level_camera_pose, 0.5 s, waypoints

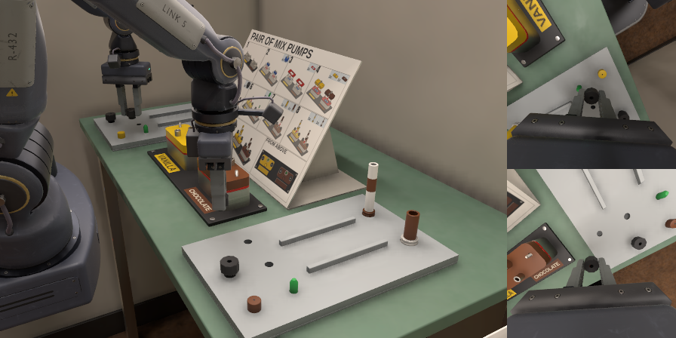R -59 368 682, 0 100 0, 1 0 -100, 27. L -315 377 1166, -1 100 0, -99 -1 12, 25. Base. Camera 439, 0 42 91, 100 1 0
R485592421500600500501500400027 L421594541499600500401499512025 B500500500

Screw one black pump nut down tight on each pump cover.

R482586450500600500550500413000 L442587527500600500417500444000
